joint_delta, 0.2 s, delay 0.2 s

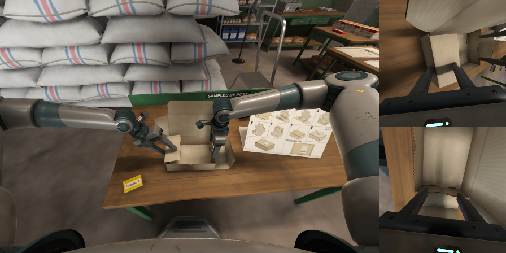R joints 90 32 -110 119 79 -72 -2, 498 -119 89, 1 0 -100, 100 1 1, 88. L joints 88 49 -114 125 82 -39 76, 472 106 101, 2 -53 -85, 3 -85 53, 60. Torso joints 751. Base. Head 0 49. Camera 131 2 674, 66 0 -75, 0 -100 0

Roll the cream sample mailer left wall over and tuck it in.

R493499497492502504493501 L523417483491452387605496 B500500500 E499500
